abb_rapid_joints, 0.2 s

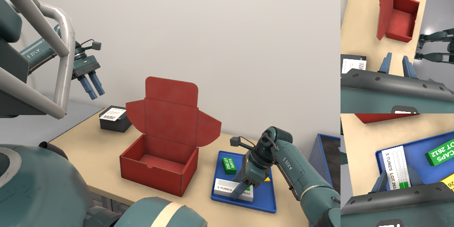R joints 69 46 -68 73 -83 85 -74, 539 -251 25, -5 40 -92, 99 12 0, 53. L joints 93 46 -65 72 -70 101 -55, 532 239 258, 1 -49 -87, -100 -1 -1, 31. Torso joints 390. Base. Camera -77 -280 561, 83 34 -44, 39 -92 2
T_ROB_R: MoveAbsJ [69.4,45.7,-68.4,72.6,-82.8,85.1,-73.5], vmax, fine, tool0;
T_ROB_R: g_MoveTo 52.9;
T_ROB_L: MoveAbsJ [93.0,45.8,-64.6,72.5,-70.3,101.3,-55.2], vmax, fine, tool0;
T_ROB_L: g_MoveTo 30.5;
Set_torso [390.0];
Set_base [0.0,0.0,0.0];

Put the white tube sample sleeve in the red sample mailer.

T_ROB_R: MoveAbsJ [72.1,46.4,-67.5,74.7,-81.8,87.9,-71.0], vmax, fine, tool0;
T_ROB_R: g_MoveTo 51.2;
Set_base [0.1,-0.2,0.0];
